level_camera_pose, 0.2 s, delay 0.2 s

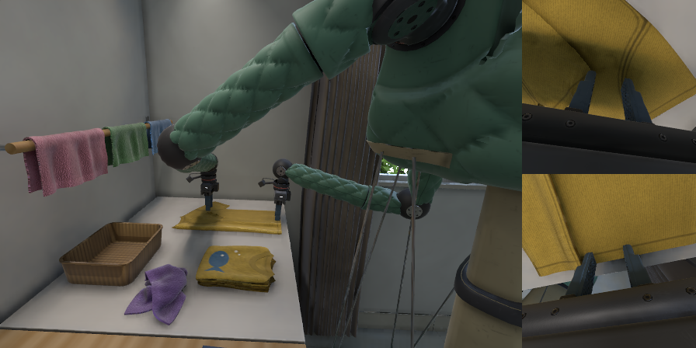R 85 461 1079, -7 100 0, 4 0 100, 38. L -227 460 1163, 0 100 -1, 4 1 100, 36. Base. Camera 494, 1 25 97, 100 -3 0
R521615520493600500504500600038 L443615541500600499504501600036 B500500500

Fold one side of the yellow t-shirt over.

R521608526493600500504500600028 L445604549500600500504500600027
